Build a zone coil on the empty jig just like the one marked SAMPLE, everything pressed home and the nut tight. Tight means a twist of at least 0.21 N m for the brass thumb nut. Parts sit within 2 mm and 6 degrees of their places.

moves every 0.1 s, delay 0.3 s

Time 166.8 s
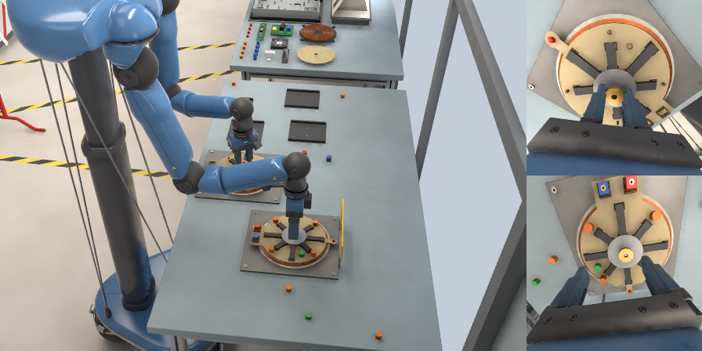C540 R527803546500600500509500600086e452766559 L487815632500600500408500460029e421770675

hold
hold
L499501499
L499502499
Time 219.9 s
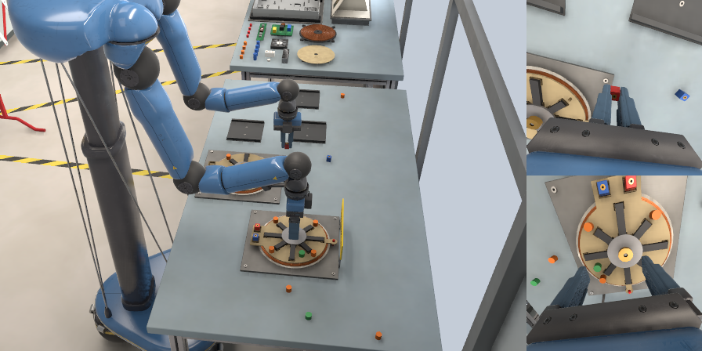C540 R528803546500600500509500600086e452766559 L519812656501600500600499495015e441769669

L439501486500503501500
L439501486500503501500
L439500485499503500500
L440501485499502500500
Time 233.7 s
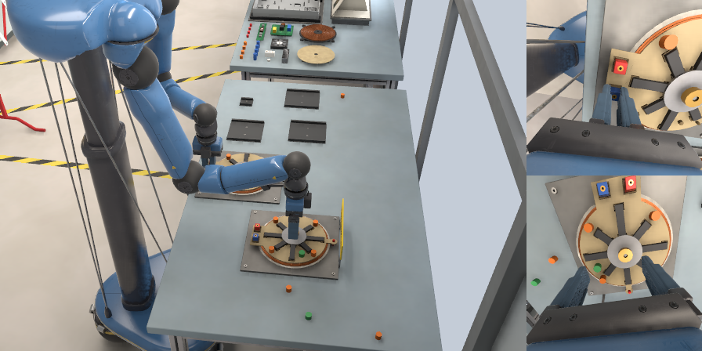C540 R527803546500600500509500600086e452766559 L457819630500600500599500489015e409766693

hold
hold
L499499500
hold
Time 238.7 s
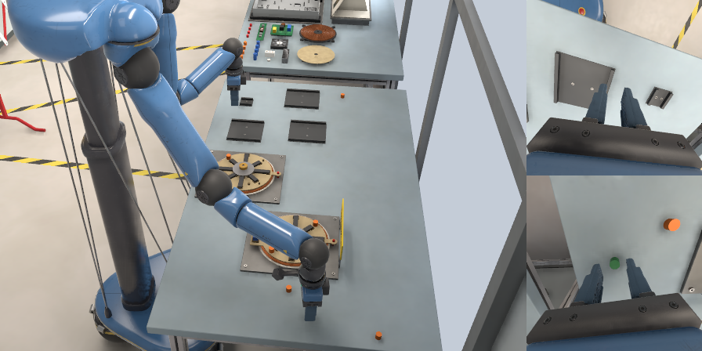C540 R536822484500600500496500600040e472749530 L476807718500600500500500600026e420770666

hold
hold
R499500500500499500460
R499500500
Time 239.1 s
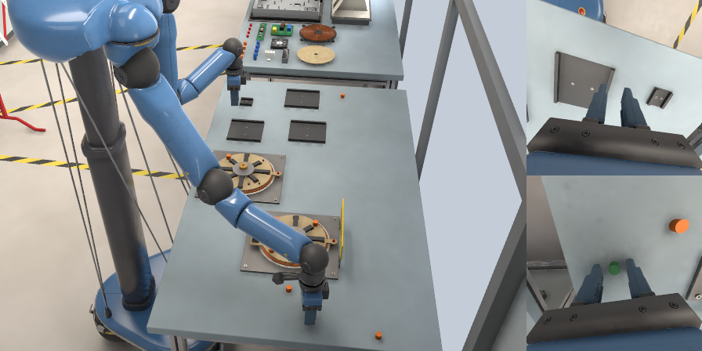C540 R536826484500600500496500600040e473749529 L476807718500600500500500600026e420770666

hold
hold
hold
hold
hold
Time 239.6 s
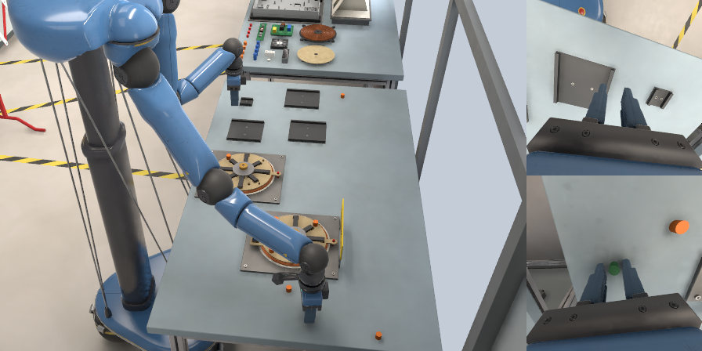C540 R536826484500600500496500600017e473749529 L476807718500600500500500600026e420770666

hold
R499488504
R497477511
R491475528
R485480545
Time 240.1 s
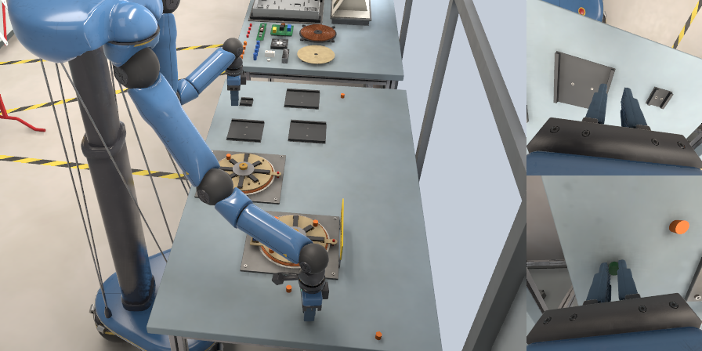C540 R536824484500600500496500600017e472750530 L476807718500600500500500600026e420770666

R482488555500499500500
R481494558
R481498559501498500500
R481500558
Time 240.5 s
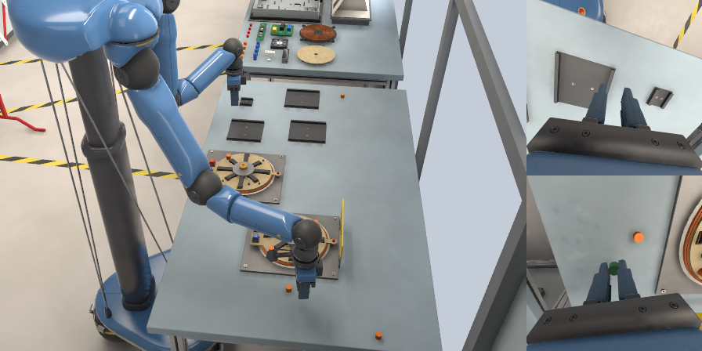C540 R530815501501600499495501600017e461760542 L476807718500600500500500600026e420770666

R481500558501498501500
R482499558
R482499558501498500500
R481500558501498500500
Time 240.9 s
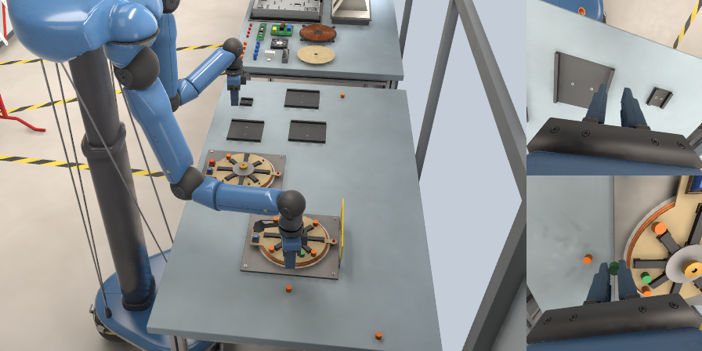C540 R522814526500600499493501600017e447767555 L476807718500600500500500600026e420770666

R481500558501498500500
R481499558500498500500
R481499558500498500500
R481500558501498501500
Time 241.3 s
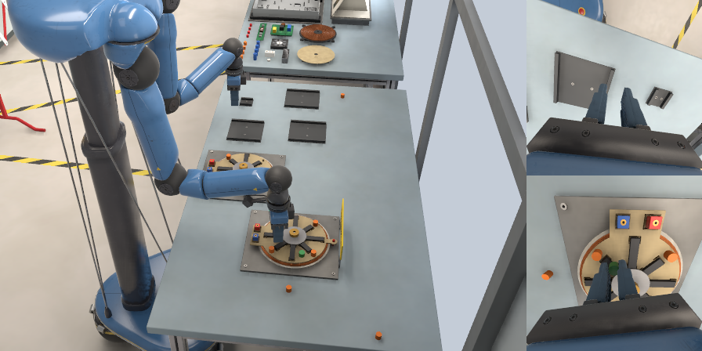C540 R513814551501600499490501600017e435769562 L476807718500600500500500600026e420770666

R482500558501498501500
R482499558501498500500
R481499558
R481500558501499500500
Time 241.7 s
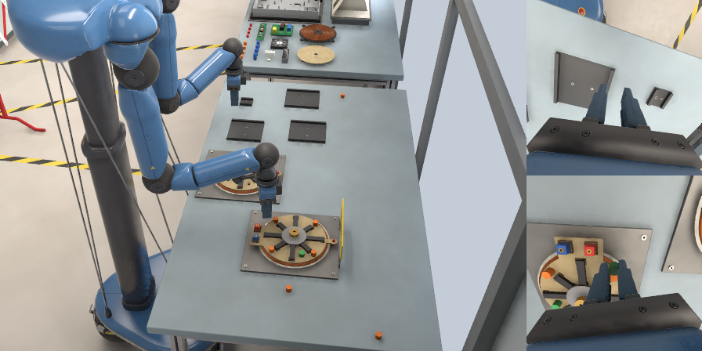C540 R504814580500600499487501599017e427770564 L476807718500600500500500600026e420770666

R481501557501498501500
R483502553
R487505541
R491508528
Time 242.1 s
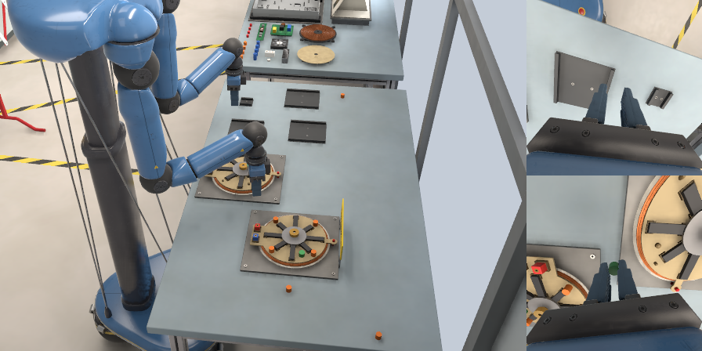C540 R495814604500600499485501599017e427770565 L476807718500600500500500600026e420770666

R496505514
R499502504
hold
hold
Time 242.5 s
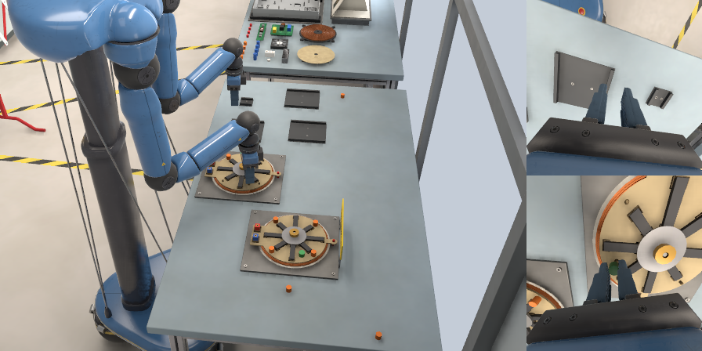C540 R492816615500600499485501599017e430770567 L476807718500600500500500600026e420770666

R499500500
R498501500
R499503500
R500505500
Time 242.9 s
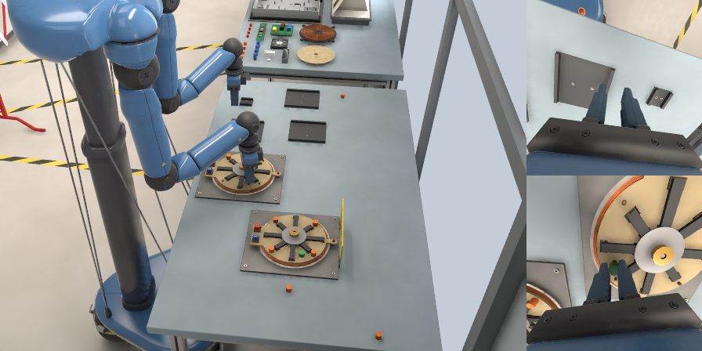C540 R492816614500600500485500599017e429770567 L476807718500600500500500600026e420770666

R500506500
R500508500
R500508500
R500509500
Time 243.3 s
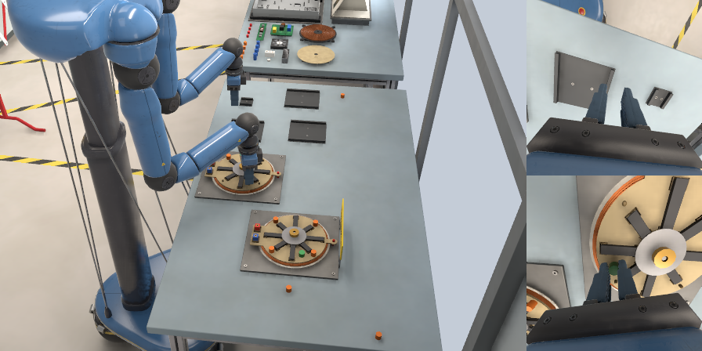C540 R492818614500600500485500599017e429770566 L476807718500600500500500600026e420770666

hold
hold
hold
R500503499
